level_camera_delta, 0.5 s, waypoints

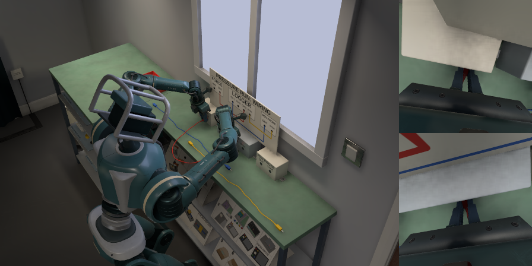R 112 1326 1529, 21 97 13, 57 -1 -82, 12. L -21 1327 1726, 21 97 12, 56 -1 -83, 12. Base. Camera 1371, -2 64 77, 100 3 0

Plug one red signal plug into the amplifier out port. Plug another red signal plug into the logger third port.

R499500499502500498488 L498500499501500498489 B501500500
